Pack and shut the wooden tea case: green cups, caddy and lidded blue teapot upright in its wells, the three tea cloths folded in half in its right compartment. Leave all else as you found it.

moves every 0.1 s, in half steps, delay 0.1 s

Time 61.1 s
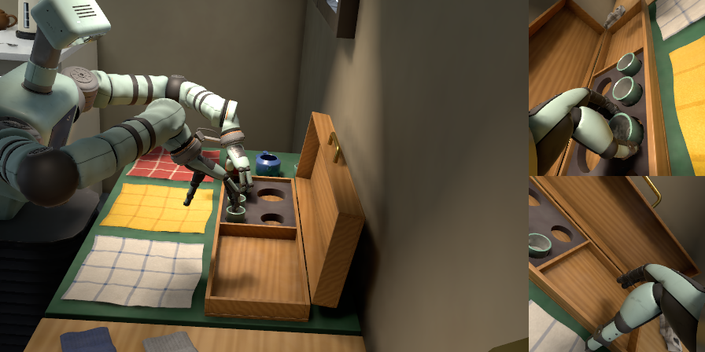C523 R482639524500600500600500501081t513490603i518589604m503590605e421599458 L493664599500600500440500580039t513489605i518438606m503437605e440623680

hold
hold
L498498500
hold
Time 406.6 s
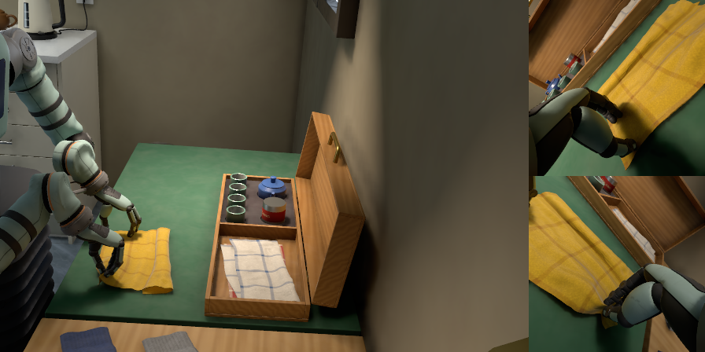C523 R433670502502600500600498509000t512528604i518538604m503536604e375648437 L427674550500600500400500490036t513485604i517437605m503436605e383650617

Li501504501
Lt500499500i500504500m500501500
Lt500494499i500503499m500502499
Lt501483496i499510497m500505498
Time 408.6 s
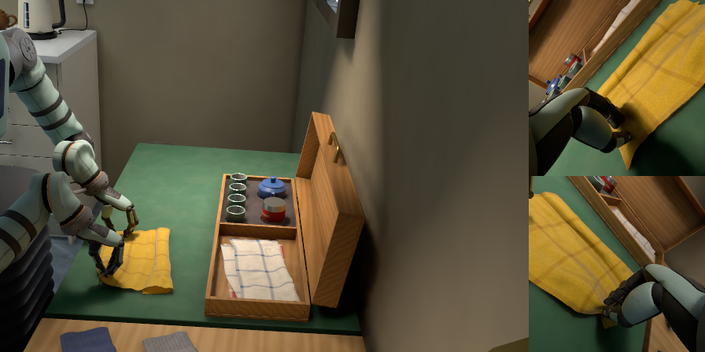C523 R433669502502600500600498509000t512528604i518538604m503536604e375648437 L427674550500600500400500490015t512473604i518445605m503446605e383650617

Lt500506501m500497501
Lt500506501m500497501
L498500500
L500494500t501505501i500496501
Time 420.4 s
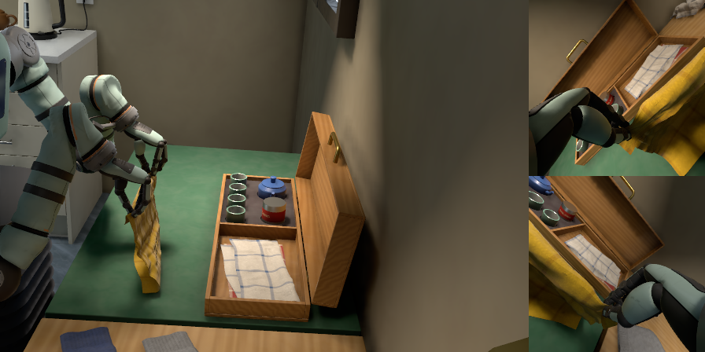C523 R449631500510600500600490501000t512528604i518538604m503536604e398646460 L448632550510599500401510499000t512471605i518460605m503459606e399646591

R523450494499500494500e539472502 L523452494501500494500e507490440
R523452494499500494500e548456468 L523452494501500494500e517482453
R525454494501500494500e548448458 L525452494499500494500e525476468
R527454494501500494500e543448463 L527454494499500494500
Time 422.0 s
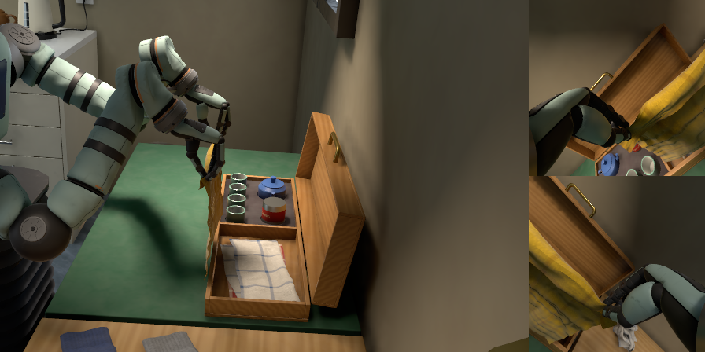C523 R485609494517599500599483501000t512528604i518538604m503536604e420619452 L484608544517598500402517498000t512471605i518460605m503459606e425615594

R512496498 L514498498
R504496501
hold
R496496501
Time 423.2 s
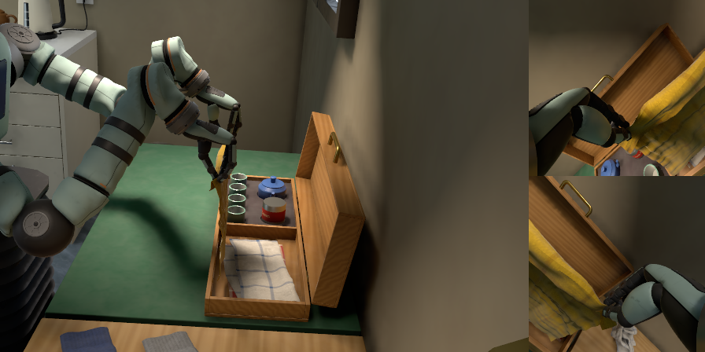C523 R488609494517599500599483501000t512528604i518538604m503536604e421618452 L488608543517599500401517499000t512471605i518460605m503459606e426613594

hold
hold
hold
hold
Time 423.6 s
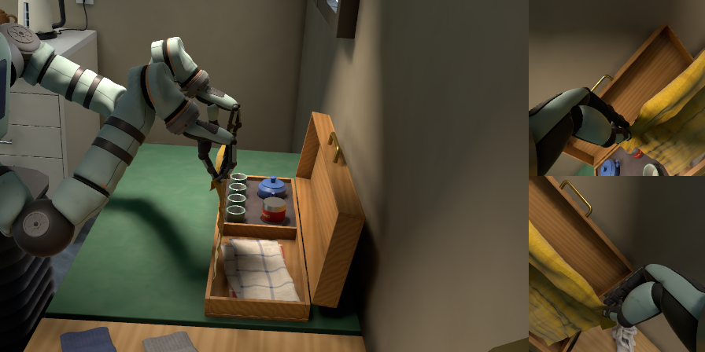C523 R488609494517599500599483501000t512528604i518538604m503536604e421618452 L487609543517599500401517499000t512471605i518460605m503459606e426614594

hold
hold
hold
hold
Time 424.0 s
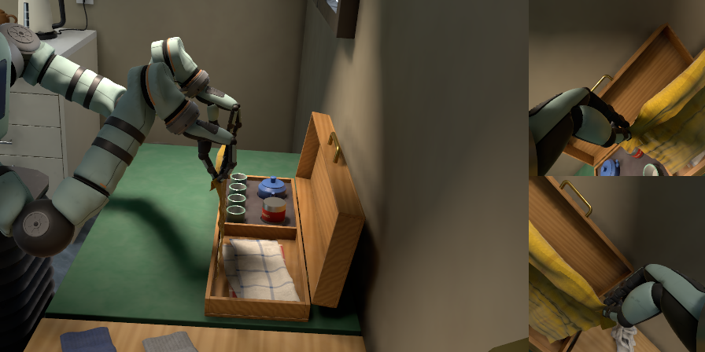C523 R488609494517599500599483501000t512528604i518538604m503536604e421618452 L487609543517599500401517499000t512471605i518460605m503459606e426614594

hold
hold
hold
hold
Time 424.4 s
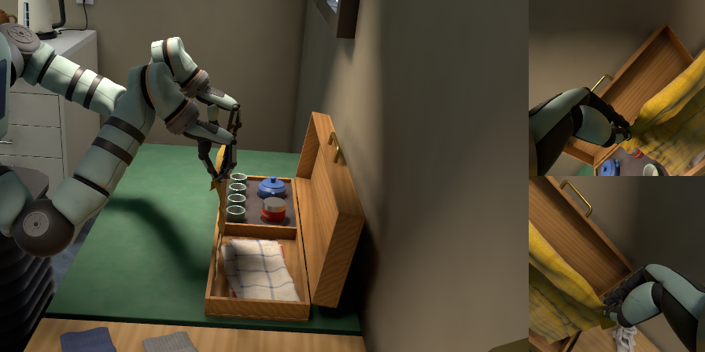C523 R488609494517599500599483501000t512528604i518538604m503536604e421618452 L487609543517599500401517499000t512471605i518460605m503459606e426614594

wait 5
R498500500 L498500500
R502504500 L500504500
R506508501 L502510502
R508514501 L506514501
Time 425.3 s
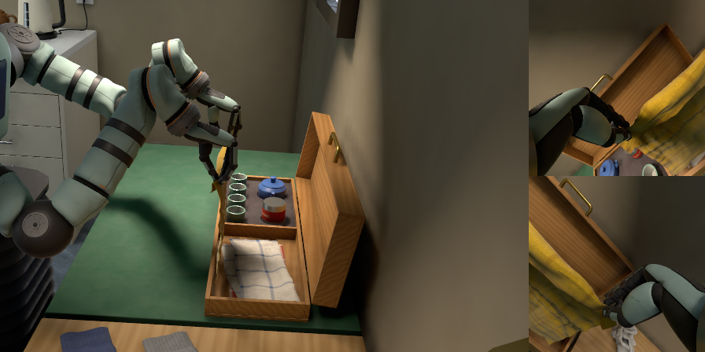C523 R489610494517599500599483501000t512528604i518538604m503536604e421619452 L488610543517599500401517499000t512471605i518460605m503459606e425614594

R510518500500500498500 L508520501
R512520498 L508524499
R514520500 L510522498500502500500
R516520499500498498500 L512522500
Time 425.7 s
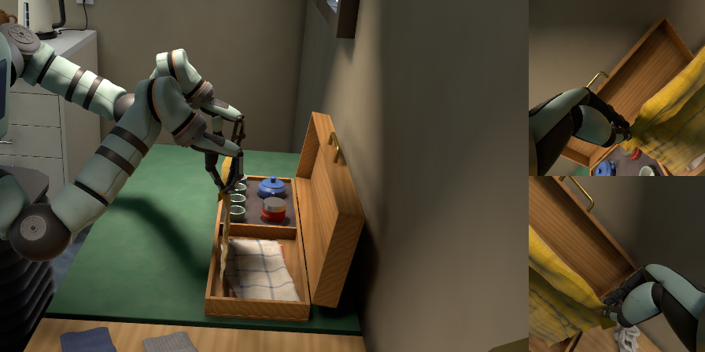C523 R493615493517599500598483501000t512528604i518538604m503536604e419620451 L491616543517599500401517499000t512471605i518460605m503459606e425615595

R518518501 L514522502
R518518501501500496500 L514520502500500498500
R518518501 L516518501
R516518501 L516518499500500498500
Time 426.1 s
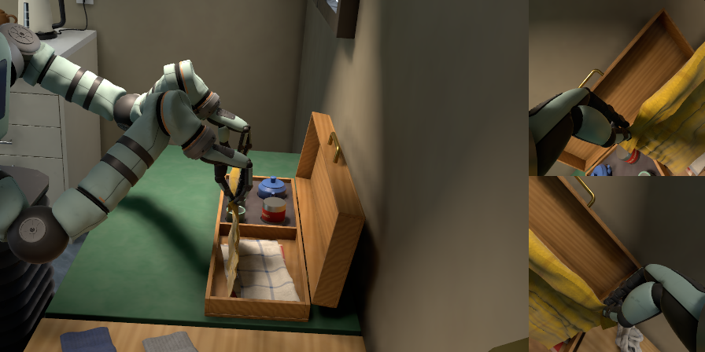C523 R498620493519598500598481501000t512528604i518538604m503536604e419621451 L495621543517599500401517499000t512471605i518460605m503459606e425616596

R516516501500500498500 L518518499499500496500
R516516499 L516516501
R510508500500500498500 L509508503
R500500502
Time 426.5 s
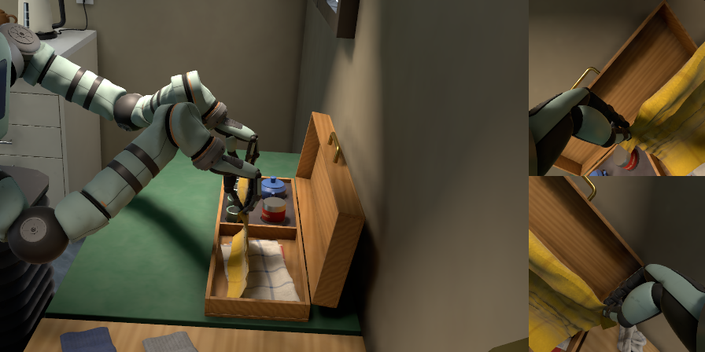C523 R501624493520598500598480501000t512528604i518538604m503536604e419621451 L499625543519598500402519499000t512471605i518460605m503459606e425616597

hold
hold
hold
hold
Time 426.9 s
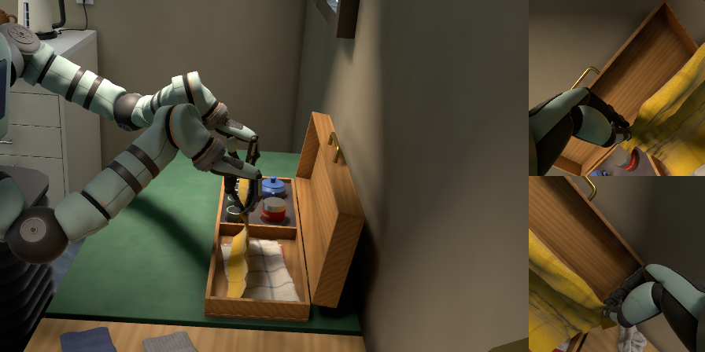C523 R501624493520598500598480501000t512528604i518538604m503536604e419621451 L499625543519598500402519499000t512471605i518460605m503459606e425616597

hold
hold
hold
hold
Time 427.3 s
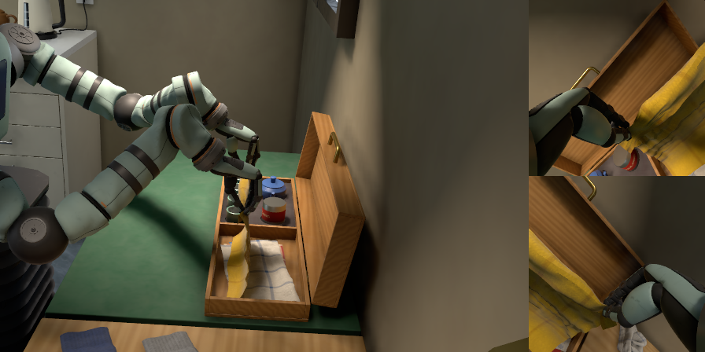C523 R501624493520598500598480501000t512528604i518538604m503536604e419621451 L499625543519598500402519499000t512471605i518460605m503459606e425616597

hold
hold
hold
hold
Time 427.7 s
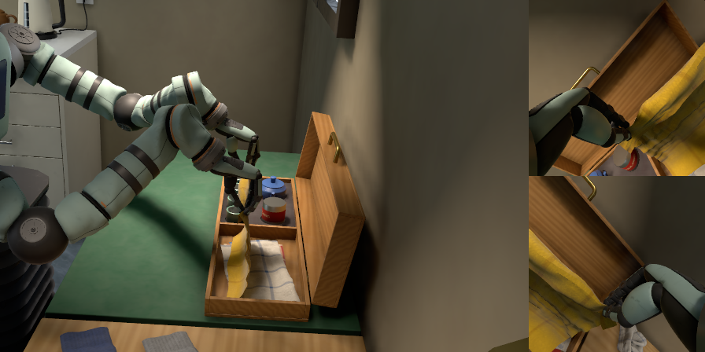C523 R501624493520598500598480501000t512528604i518538604m503536604e419621451 L499625543519598500402519499000t512471605i518460605m503459606e425616597

hold
R500498502 L500500500
R504502501 L502502502
R508506501 L507506503
R511510502500500498500 L512512502500500498500
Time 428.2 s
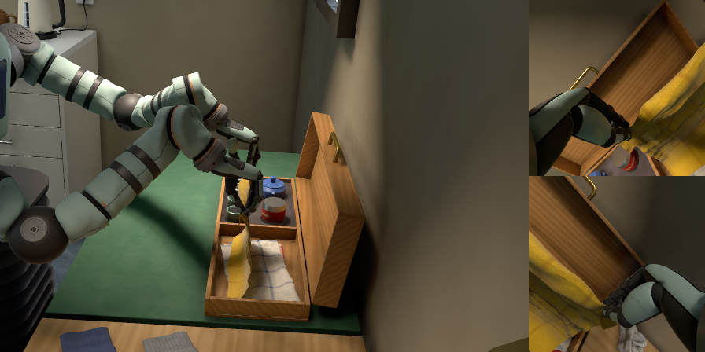C523 R502625493520598500598480501000t512528604i518538604m503536604e419621452 L499626543519598500402519499000t512471605i518460605m503459606e425615597

R515514504 L516516501
R518518501502500498500 L517518503500500498500
R519518503 L516516501499500496500
R519516503500500498500 L518516501
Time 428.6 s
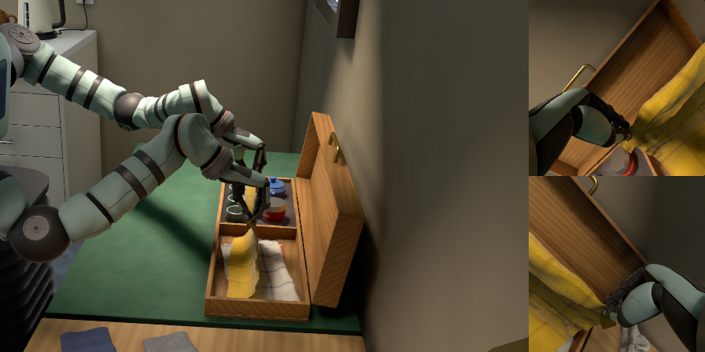C523 R506629494521598501598479501000t512528604i518538604m503536604e419621453 L504630543520598500402520499000t512471605i518460605m503459606e425615596

R519516503499500496500 L519518503
R518518501 L519518503500500498500
R518518501500500498500 L518516501499500496500
R518516501500500498500 L518516501
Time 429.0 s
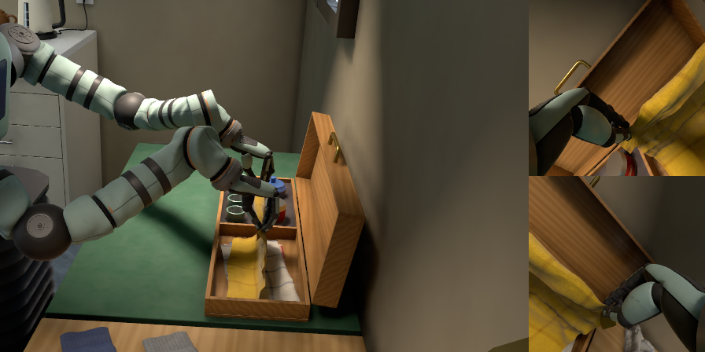C523 R511634494523597500597477501000t512528604i518538604m503536604e420621454 L509635543522598500402522499000t512471605i518460605m503459606e425615595

R516516501 L517516503500500498500
R517518503500500498500 L516516501501500496500
R519518503499500496500 L518518501
R519516503 L519518503
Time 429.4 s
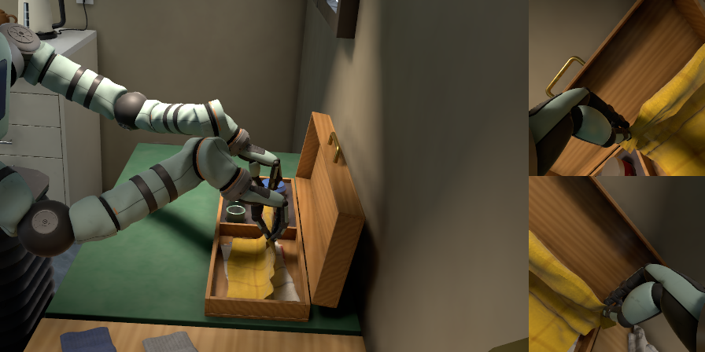C523 R516639494524597500597476501000t512528604i518538604m503536604e421620457 L513639543524597501403524499000t512471605i518460605m503459606e426614593

R519516503502500498500 L517518503500500498500
R514518502 L517516503
R502518502 L516516501499500496500
R490518502500500500500 L514518502
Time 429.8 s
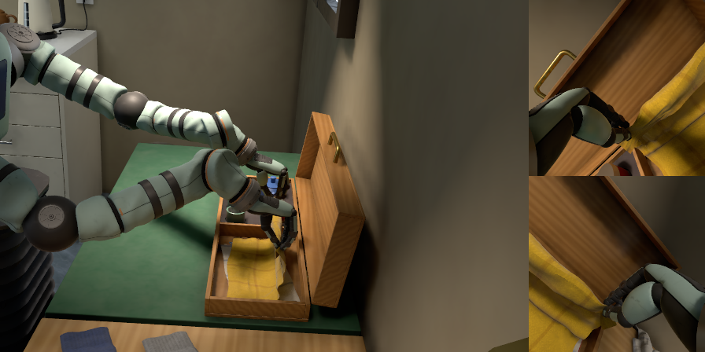C523 R520644495525597501597475501000t512528604i518538604m503536604e422620459 L518644544525597500403525499000t512471605i518460605m503459606e426612591

R482518503498500502500 L502518502500500500500
R476516502499500504500 L488518502500500502500
R474516502501500504500 L478518503499500504500e497508507
R474516502501500504500 L474516504499500504500e496510513
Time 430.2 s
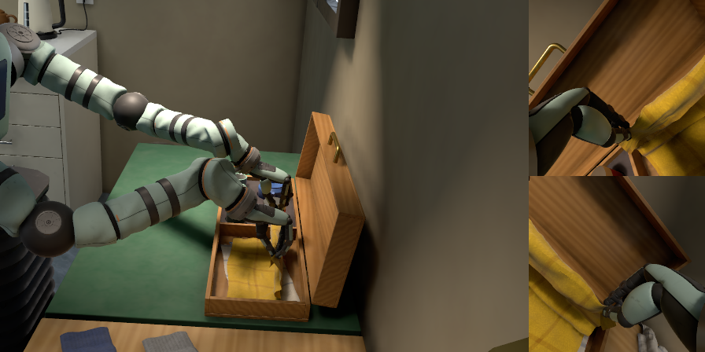C523 R516648495523597500597477501000t512528604i518538604m503536604e419623457 L518649544524597500403524499000t512471605i518460605m503459606e426614591

R476516502501500506500 L474514502501500504500
R478518502501500506500 L476516502501500506500
R478518502499500504500 L478516502499500506500
R478520502499500504500 L478518502499500504500
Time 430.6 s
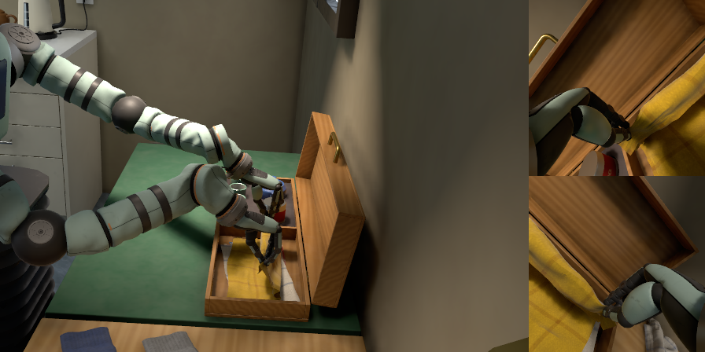C523 R512653495519598501598481501000t512528604i518538604m503536604e417627456 L513653544520598500402520499000t512471605i518460605m503459606e424617593

R480518503501500504500 L478520502501500504500
R480520503501500504500 L480520503501500504500
R480522501 L482522503499500504500
R482520501501500504500 L484522503499500504500
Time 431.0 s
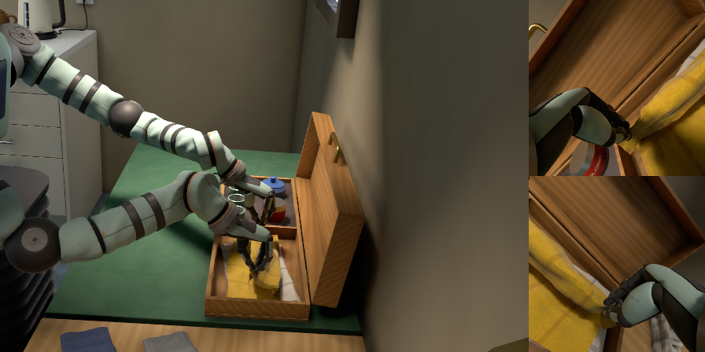C523 R507658496517599500599483501000t512528604i518538604m503536604e414630456 L509659545517598500402517499000t512471605i518460605m503459606e422621594

R484520501 L484520503501500504500
R486516502498500502500 L486516502501500504500
R490510502498500502500 L490510502
R494504501 L494506501
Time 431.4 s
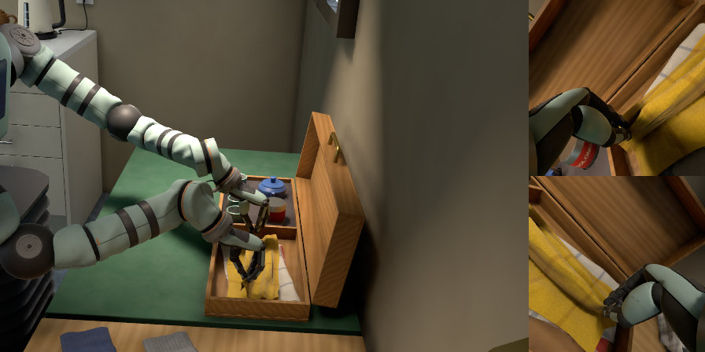C523 R504663496514599500599486501000t512528604i518538604m503536604e412632456 L506664545514599500401514499000t512471605i518460605m503459606e421623595

R496500501
hold
L496496501
hold
hold
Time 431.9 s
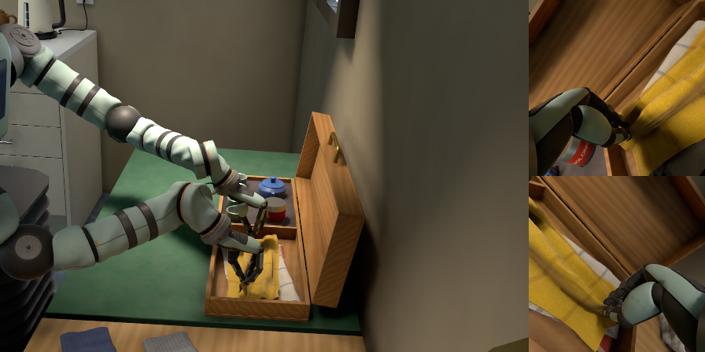C523 R504664496514599500599486501000t512528604i518538604m503536604e412632456 L506664545514599500401514499000t512471605i518460605m503459606e420623595

R496496501 L496496503500500502500
R494496501500500502500 L494496503
R492494501 L492494503500500502500
R488494502501500504500 L488494502501500504500
R488498502501500506500 L486498502499500506500
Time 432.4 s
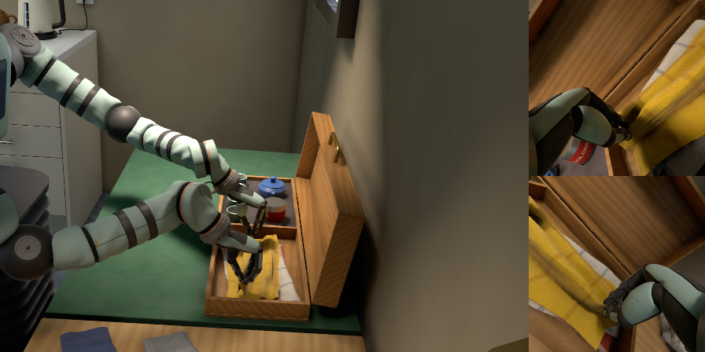C523 R503663496512599500599488501000t512528604i518538604m503536604e412632455 L505664545512599500401512499000t512471605i518460605m503459606e420623595

R490504502499500506500e506494499 L488502504499500506500
R494506503499500504500 L495504505501500506500
R498506502501500504500 L498506502
R498504502 L498504502500498502500
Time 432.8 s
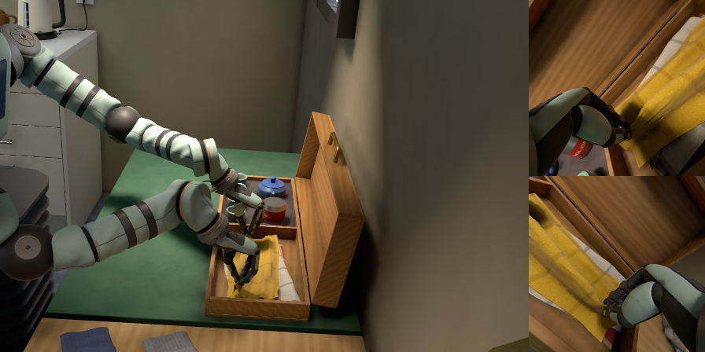C523 R502665496508600500600492501000t512528604i518538604m503536604e412632455 L503665546508600500400508499000t512471605i518460605m503459606e420624595

R496502501
hold
hold
hold
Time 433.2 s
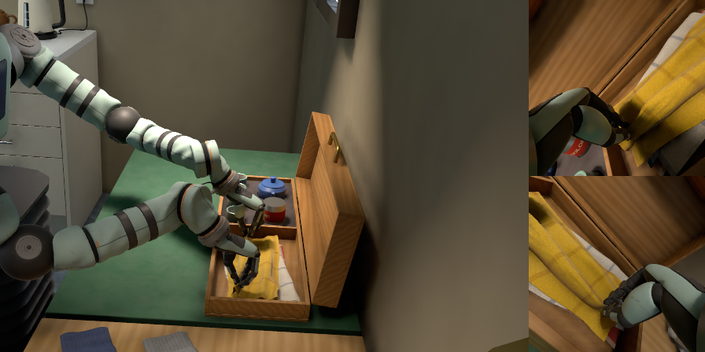C523 R501666496508600501600492501000t512528604i518538604m503536604e412632455 L503666546507600500400507498000t512471605i518460605m503459606e420624595

Rt502515495i498492496m501499499 L498498500t502483494i498509496m501504498
Rt501503499i500506501m500510501 Lt501496498i500496500m501492500
Rt500490501i500521502m500524502 Lt501511499i500481501m500483500
Rt500485501i500524502m500527501 Lt501517500i501478501m500480500
Rt500484501i499519500 Lt500518500i501481500m500485499
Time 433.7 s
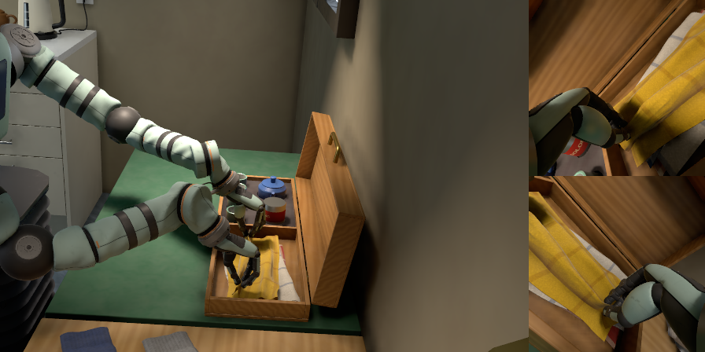C523 R501666496508600501600492501011t513526604i519548606m503550606e412632455 L503666546507600500400507498010t513473604i517451606m503449606e420624595

Ri499513499m501511499 Lt500510500i500488500m500488500
hold
Rt500499500i500504500 Lt500501500i500497500
hold
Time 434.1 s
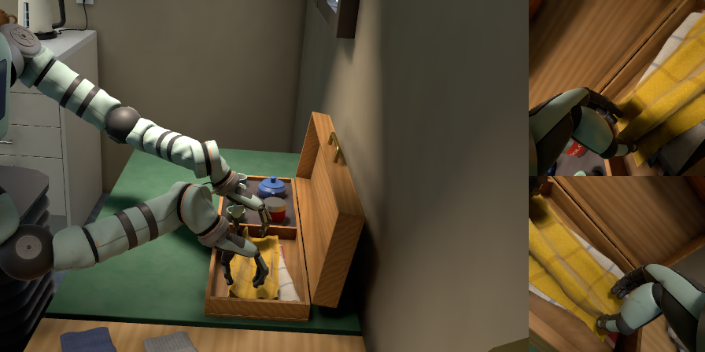C523 R501666496508600501600492501040t513513605i518565605m504565605e412632455 L503666546507600500400507498039t513487605i518435606m503435606e420624595

hold
L496496501
R496496501 L494496501
R494496501 L492496501
R492496501 L492496501
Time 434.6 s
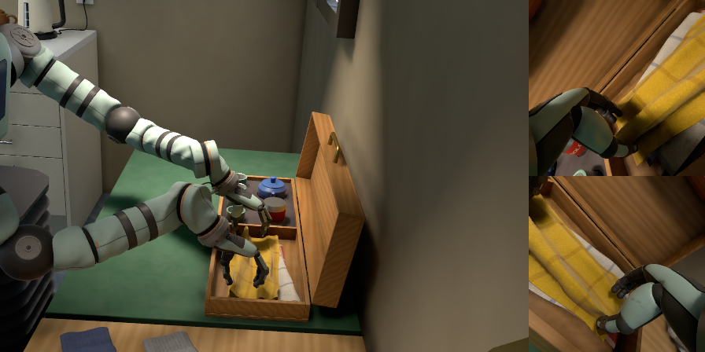C523 R501666496508600501600492501040t513513605i518566605m504566605e412632455 L503666546507600500400507498040t513487605i518434606m503434606e420624595

R490496502 L492496501
R490496500 L490496502
R492496499 L490498500
R492496501 L490498500
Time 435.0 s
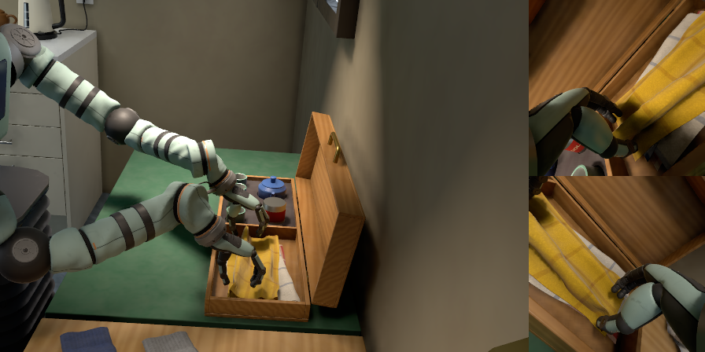C523 R499666496508600501600492501040t513513605i518566605m504566605e411633455 L501666546507600500400507498040t513487605i518434606m503434606e419625596

R490498502 L490496502
R490498502 L492496501
R492496501 L492496501
R494496501 L492496501
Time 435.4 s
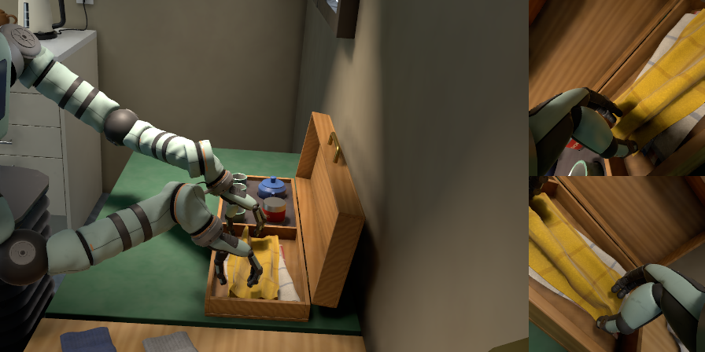C523 R498666496508600501600492501040t513513605i518566605m504566605e410634454 L500666546507600500400507498040t513487605i518434606m503434606e418626597

R494496501
hold
hold
hold
R498492500 L498498498498502500500
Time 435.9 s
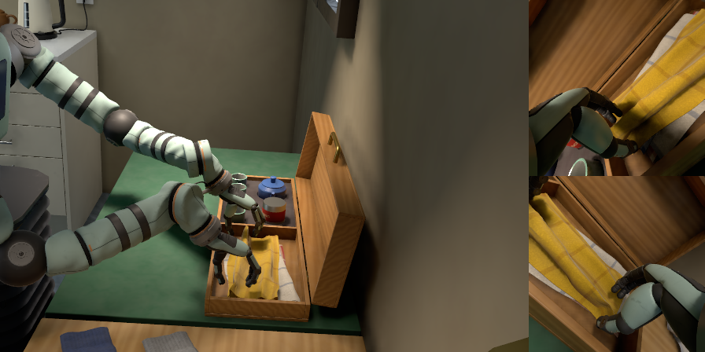C523 R497666496508600501600492501040t513513605i518566605m504566605e410634454 L499666546507600500400507498040t513487605i518434606m503434606e418626597

R498488500 L497496494
R498482500 L496496490498500500500
R498474500 L498496486496500501500
R498468500 L499496482494500501500
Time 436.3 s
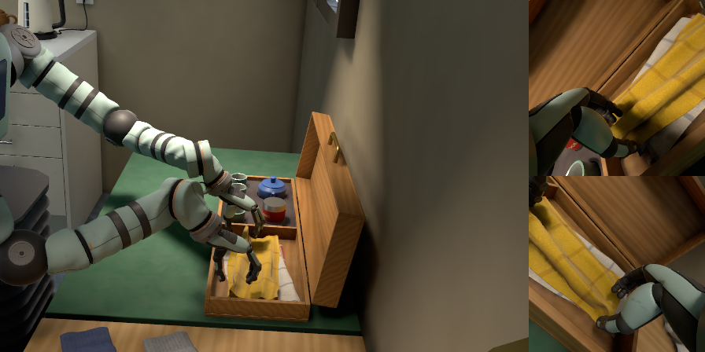C523 R497663496508600501600492501040t513513605i518566605m504566605e410633454 L499666543507600498400507499040t513487605i518434606m503434606e418626596

R498464500 L499496480494502501500
R500466498498500502500 L499498480496502499500
R501466494 L501498480496500501500e508488485
R505466491 L500498478
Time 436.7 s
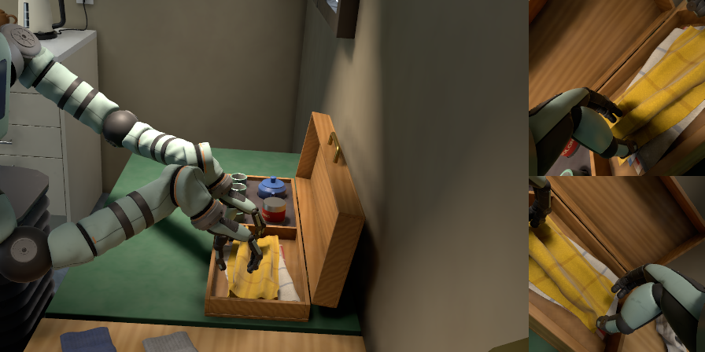C523 R498656495507600500600493501040t513513605i518566605m504566605e412631454 L500666539506600495400506499040t513487605i518434606m503434606e419625593

R506468489 L500498478498500500500
R504472487 L501498482498500500500
R504474487 L500498486498500500500
R503482491 L498498490
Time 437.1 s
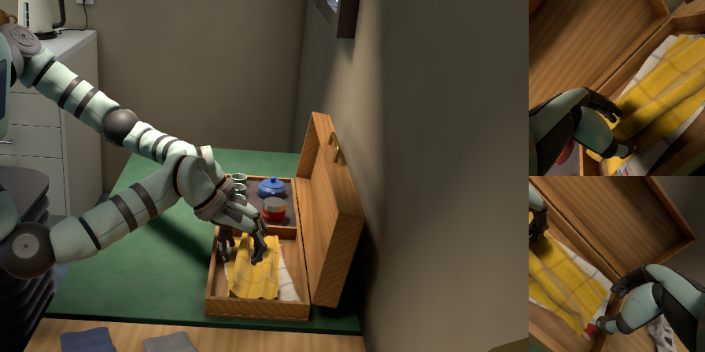C523 R500650493507600500600493501040t513513605i518566605m504566605e414629452 L500667534505600493400505499040t513487605i518434606m503434606e420624589

R501488496 L499498494
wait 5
R496496503
hold
hold
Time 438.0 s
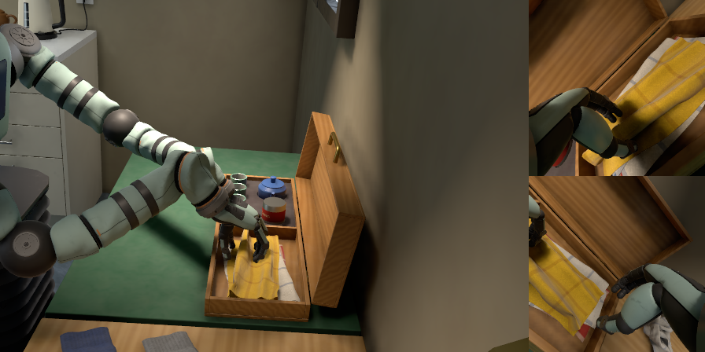C523 R500649492507600500600493501040t513513605i518566605m504566605e414628452 L501667533505600493400505499040t513487605i518434606m503434606e420623588

Lt500496500i500504500m500503500
L496498503t500494500i500506500m500506500
Lt500494500
L498498500t500495500i500506500m500506500
L498498500t500495500i500506500m500506500
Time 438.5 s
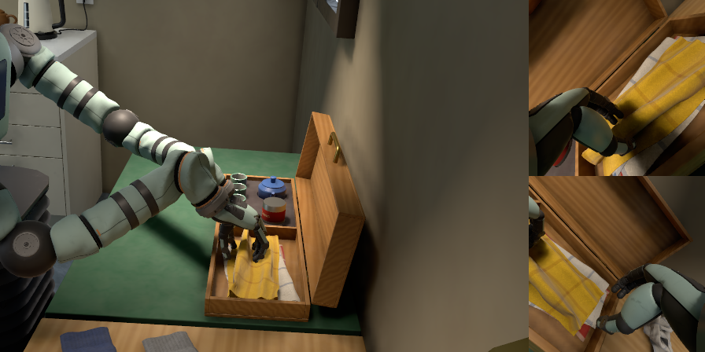C523 R500649492507600500600493501040t513513605i518566605m504566605e414628452 L501667533505600493400505499030t513482605i518440606m503439606e420623588

Lt500496500i500506500m500506500
L496496503498500502500t500495500i500507500m500506500
Lt500495500i500507500m500506500
L498496500500500500500t500495500i500507500m500506500
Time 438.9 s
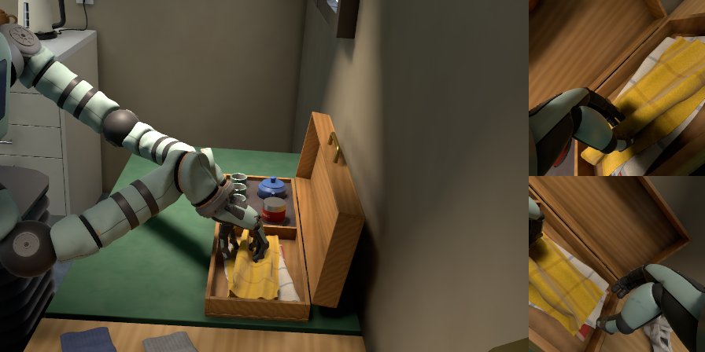C523 R500649492507600500600493501040t513513605i518566605m504566605e414628452 L501667533504600492400504499018t513477605i518447606m503446606e420623588

Lt500495500i500507500m500506500
Lt500495500i500507500m500506500
Lt500495500i500507499m500506500
Lt500494500i500508498m500506499
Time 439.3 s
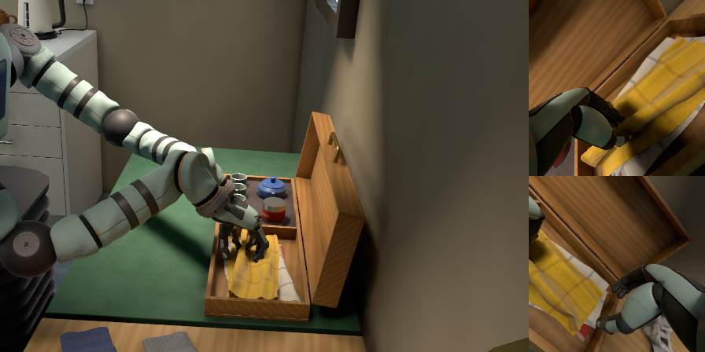C523 R500649492507600500600493501040t513513605i518566605m504566605e414628452 L501667533505600493400505499005t513472605i518454606m503453606e420623588

Lt500494499m500506499
Lt500493499m500506499
Lt500492500
Lt500493498i499505498m501501499
